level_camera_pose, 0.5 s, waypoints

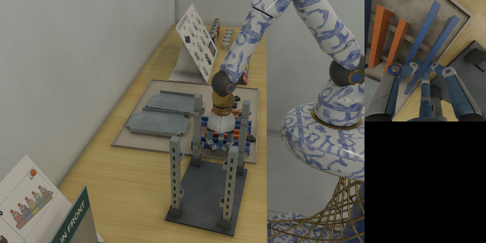R 124 708 921, 2 100 8, -20 9 -98, 4, tips 0 -16 146, 5 4 146, -5 4 145. Base. Camera 749, 0 55 84, 100 0 0
R531677480502600508480509402004t500500500i500500500m500500500 B500500500

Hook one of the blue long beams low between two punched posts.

R531670480502600508480509402015t500521488i477485480m523485481
